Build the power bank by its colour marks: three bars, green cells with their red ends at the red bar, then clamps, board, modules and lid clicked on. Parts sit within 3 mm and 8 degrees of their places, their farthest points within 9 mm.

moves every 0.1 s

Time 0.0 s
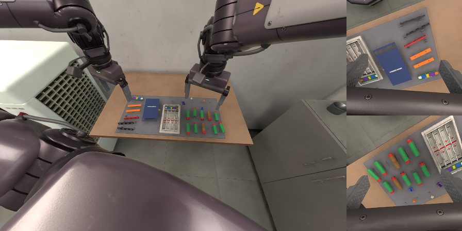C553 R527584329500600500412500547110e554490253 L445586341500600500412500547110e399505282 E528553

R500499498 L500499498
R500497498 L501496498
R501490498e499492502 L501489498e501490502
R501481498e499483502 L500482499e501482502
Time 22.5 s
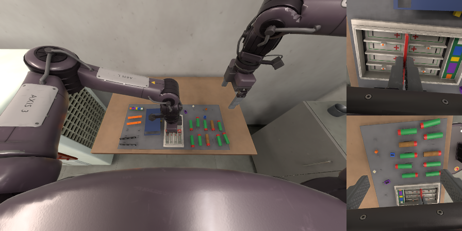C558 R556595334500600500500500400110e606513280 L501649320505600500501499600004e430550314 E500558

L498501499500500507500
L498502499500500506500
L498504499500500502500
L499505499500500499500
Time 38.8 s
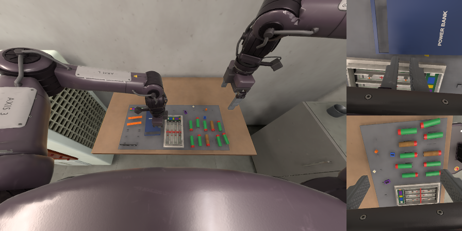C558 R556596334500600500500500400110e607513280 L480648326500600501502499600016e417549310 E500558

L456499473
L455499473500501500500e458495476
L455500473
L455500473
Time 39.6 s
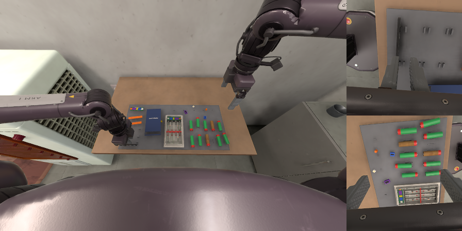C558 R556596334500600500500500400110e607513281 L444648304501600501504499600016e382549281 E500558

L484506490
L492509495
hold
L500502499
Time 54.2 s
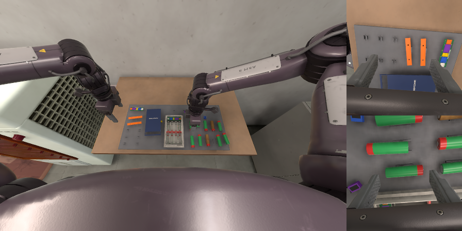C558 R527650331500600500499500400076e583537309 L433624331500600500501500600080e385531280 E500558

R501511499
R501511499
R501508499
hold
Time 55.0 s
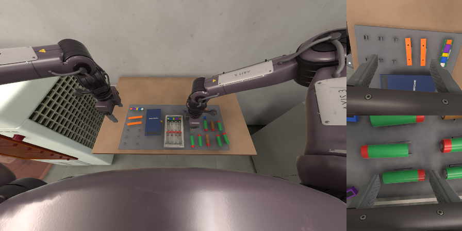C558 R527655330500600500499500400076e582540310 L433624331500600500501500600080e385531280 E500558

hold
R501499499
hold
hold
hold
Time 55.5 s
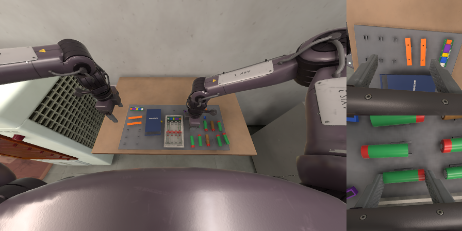C558 R527655330500600500499500400064e582540310 L433624331500600500501500600080e385531280 E500558

R501493499
R501486499
R499480499e500488497
R496478499499500500500e497488498
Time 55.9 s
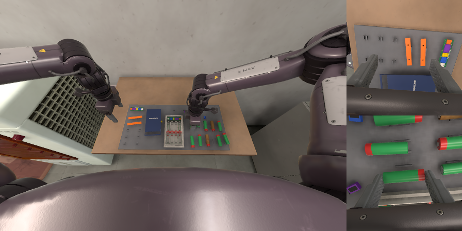C558 R526650330500600500499500400064e583536309 L433623331500600500501500600080e385531280 E500558

R487484498498500500500e490493502
R477493498498500500500e479500507 L501499499
R467498497497500500500e470505510
R461499497497500500500e467507510
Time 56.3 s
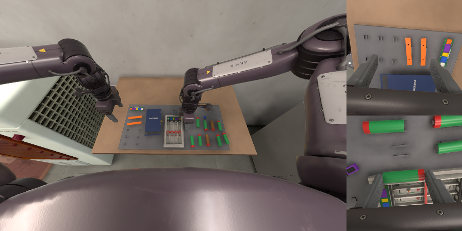C558 R516646330500600496499496400064e575535311 L433623331500600500501500600080e385531280 E500558

R466500497497501500500e470508508
R475501497498501501500e477507505
R486505497499500501500
R495507498
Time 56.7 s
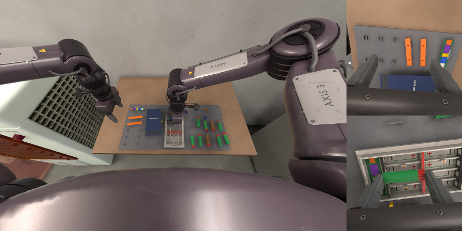C558 R505647329500600493498493400064e566538313 L434624331500600500501500600080e385531280 E500558

hold
R501501499
hold
hold
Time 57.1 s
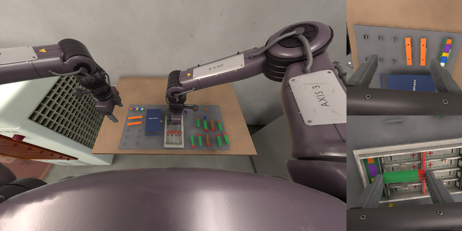C558 R504648329500600493498493400064e565539314 L433623331500600500501500600080e385531280 E500558

R501503499
R501507498500499500500
R501506499
R502502500501500500500
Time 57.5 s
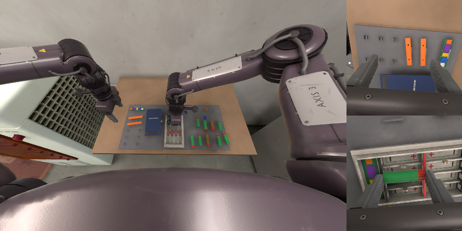C558 R504651329500600493499493400064e564540314 L433623331500600500501500600080e385531280 E500558

R502502500504500500500
R501504499507500500500
R501506498505500500500
R501506498502500500510
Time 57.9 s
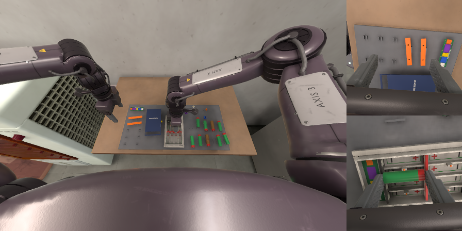C558 R504653329500600500499500400064e564541314 L433623331500600500501500600080e385531280 E500558

R501504499500500500505
L501499499
hold
hold
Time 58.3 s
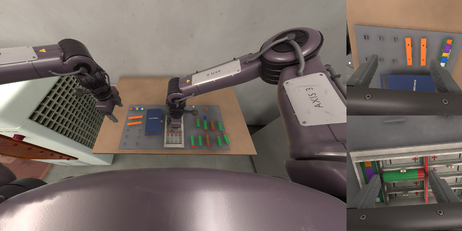C558 R504654329500600500499500400074e564542315 L433623331500600500501500600080e385531280 E500558

hold
hold
hold
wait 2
R501496499
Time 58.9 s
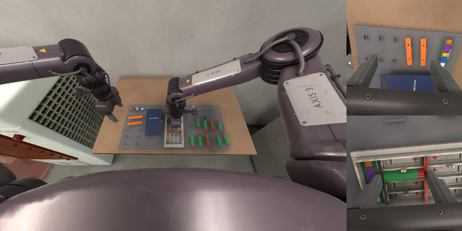C558 R504653329500600500499500400069e564542314 L433623331500600500501500600080e385531280 E500558

R501492499500500500507
R501487498
R503486496
R508489491e508489497
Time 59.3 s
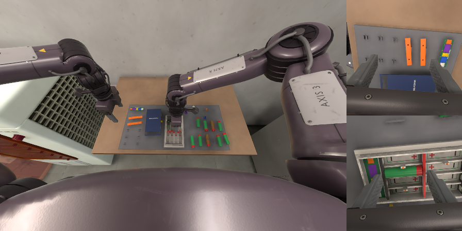C558 R505649328500600500499500400069e566539314 L434623331500600500501500600080e385531280 E500558

R515493485500499500500
R523497478
R529499471500499500500
R533500467
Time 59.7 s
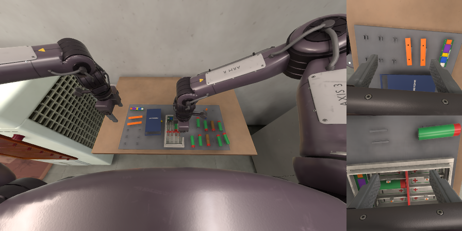C558 R514647319500600500501500400076e575536311 L434623331500600500501500600080e385531280 E500558

R532500468500499500500
R526501473500498500500
R519502479e515498494
R511505488
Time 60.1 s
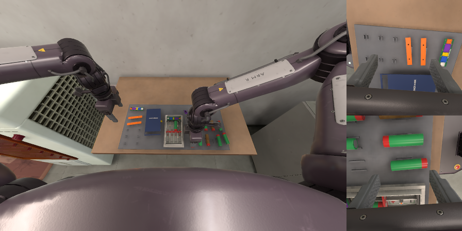C558 R525648308500600500502500400076e585535308 L433623331500600500501500600080e385531280 E500558

R505508495
R502506498
hold
hold
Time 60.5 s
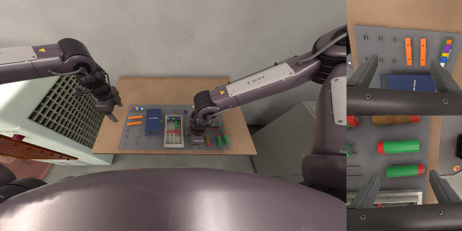C558 R526650307500600500502500400076e586536308 L433623331500600500501500600080e385531280 E500558

hold
R501505498
R501511498e503514502
R501511499e504516502
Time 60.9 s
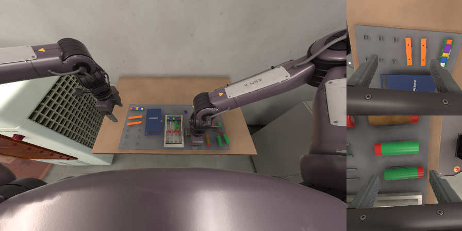C558 R527653306500600500502500400076e586539308 L433623331500600500501500600080e385530280 E500558

R501508499e505513501
Re504508500
hold
hold
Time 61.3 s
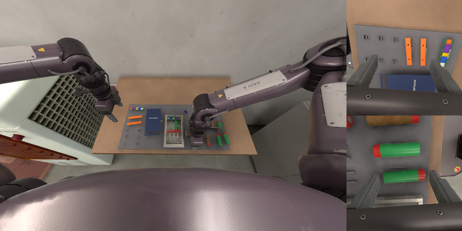C558 R526654306500600500502500400076e587542308 L433623331500600500501500600080e385531280 E500558

R501500499500500500482
R501500499
hold
hold
hold
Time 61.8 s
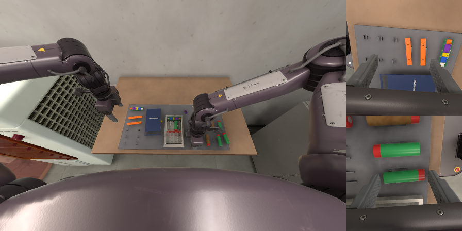C558 R526654306500600500502500400067e587542308 L433623331500600500501500600080e385530280 E500558

hold
hold
hold
R501493499
R501486499
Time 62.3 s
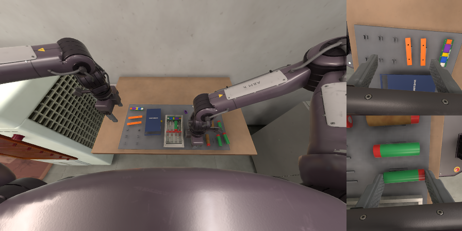C558 R527653306500600500502500400063e587542308 L433623331500600500501500600080e385530280 E500558

R499480500
R496478503e499485498
R488484509499500500500e489489503
R479493516498501500500e481497508
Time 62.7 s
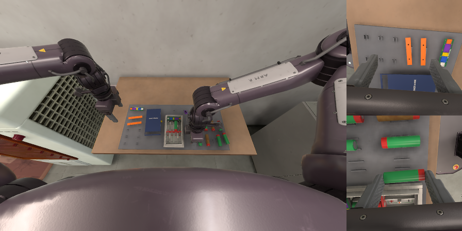C558 R524646309500600500502500400063e586537308 L433623331500600500501500600080e385531280 E500558

R471498523497501500500e473503511
R465499528498501500500e467505512
R464499528498501500500e464504510
R466499527498501501500
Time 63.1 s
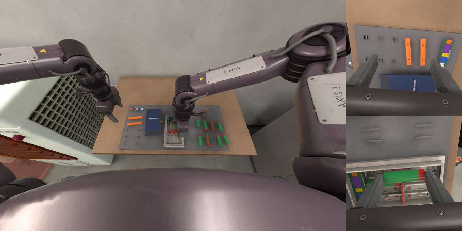C558 R509645320500600495501495400063e572538312 L433623331500600500501500600080e385531280 E500558

R472500522499501501500
R479501516499501500500
R488504510
R496507504
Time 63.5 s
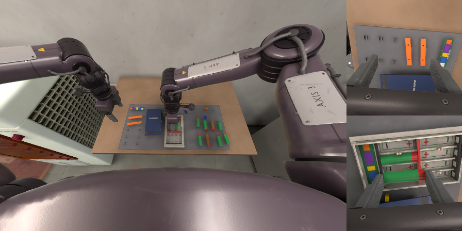C558 R499646328500600493499493400063e562541314 L434623331500600500501500600080e385530280 E500558

R500505500
R501501499
hold
hold
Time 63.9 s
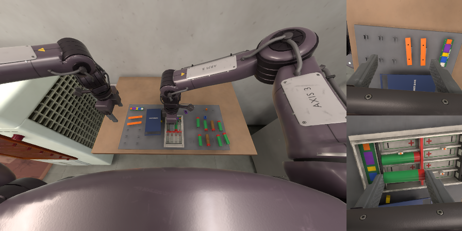C558 R499647329500600493499493400063e561542314 L434623331500600500501500600080e385530280 E500558

R501503500
R501507501
R501506501
R502503500501500501500
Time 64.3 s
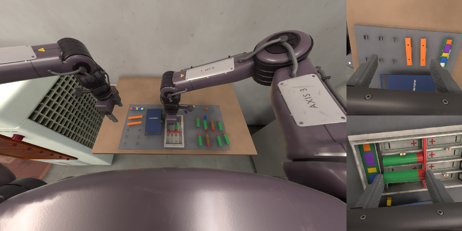C558 R499650329500600493500493400063e561543315 L434623331500600500501500600080e385530279 E500558

R502503499504500500500
R501504498507500500500
R500504498
R501503499
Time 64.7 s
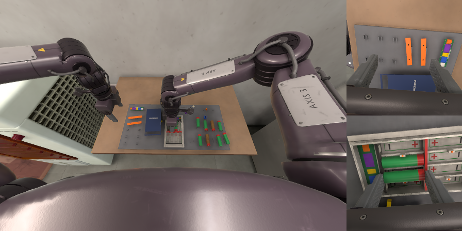C558 R499652329500600500500500400063e561544315 L434623331500600500501500600080e385530280 E500558

R501504500
R501504499500500500510
R501502499501500500506
hold
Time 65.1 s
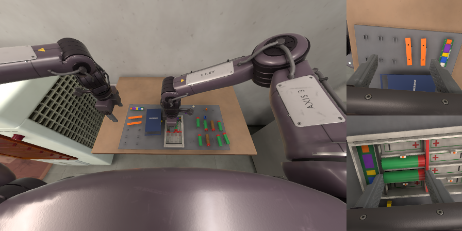C558 R499653329500600500500500400063e561545315 L434623331500600500501500600080e385531280 E500558

hold
hold
hold
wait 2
R501496499
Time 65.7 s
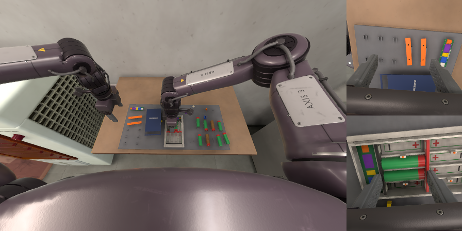C558 R499653329500600500500500400069e561544315 L434623331500600500501500600080e385530280 E500558

R502492499500500500507
R502487499e501490499
R504485497
R511489493
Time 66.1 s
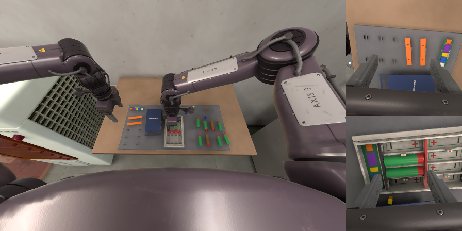C558 R500649329500600500499500400069e562541314 L434623331500600500501500600080e385531280 E500558

R519494488
R529497483
R538499479
R542500477e537495490
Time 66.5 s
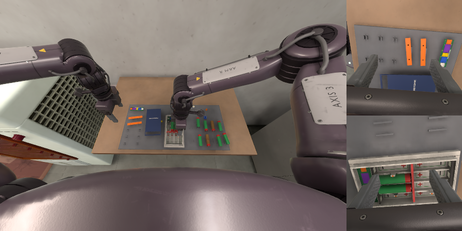C558 R512647322500600500500500400076e575539312 L434623331500600500501500600080e385531280 E500558

R542500476e538493487
R542499475e537496485
R540499477e537497483
R533501481
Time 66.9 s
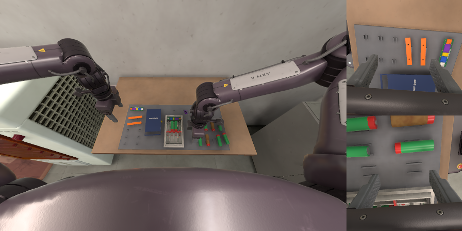C558 R530647312500600500500500400076e591537305 L433623331500600500501500600080e385531280 E500558

R525503485e525507487
R515506491e515512493
R507508496e507512498
R503505498e502508500
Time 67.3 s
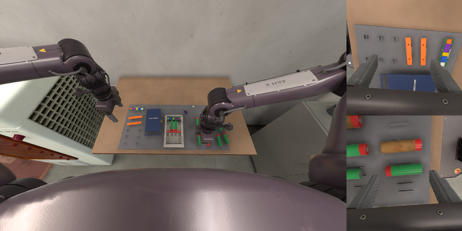C558 R537650308500600500500500400076e599541302 L433623331500600500501500600080e385531280 E500558

hold
R500500499
hold
R500501499
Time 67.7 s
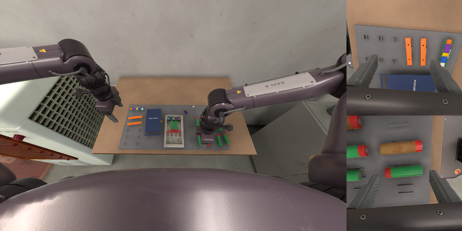C558 R537650308500600500500500400076e600542301 L433623331500600500501500600080e385531280 E500558

R500505499500501500500
R500510499
R501510500
R501508500e500510501
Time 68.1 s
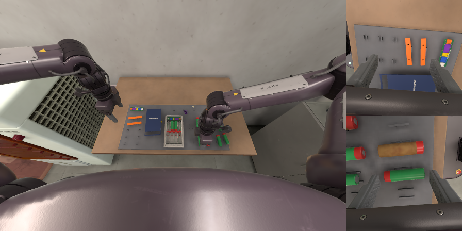C558 R537654308500600500499500400076e599544302 L433623331500600500501500600080e385531280 E500558

Re501509500
hold
hold
R500500499500500500482
R500500499
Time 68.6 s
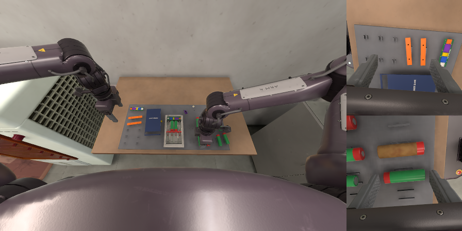C558 R537655308500600500499500400076e599546302 L433623331500600500501500600080e385531280 E500558

hold
hold
hold
hold
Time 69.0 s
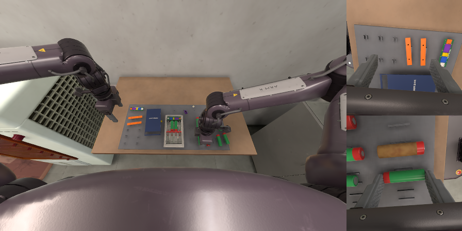C558 R537655308500600500499500400063e599546302 L433623331500600500501500600080e385531280 E500558

hold
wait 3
R501493499
R500486499
R499481499
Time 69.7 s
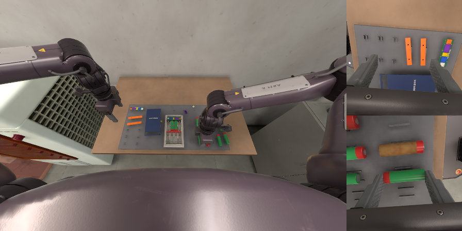C558 R537652308500600500499500400063e600544302 L433623331500600500501500600080e385531280 E500558

R496479499
R486484500501500500500
R476492501502500500500e477495514
R466497502502500500500e467498519
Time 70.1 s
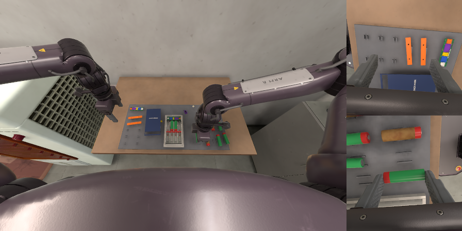C558 R531646309500600501499501400063e595541304 L433623331500600500501500600080e384531280 E500558

R459499503503500500500e462502520
R456500503503500500500e457504519
R457499503503499501500e458504515
R465500501e466504510
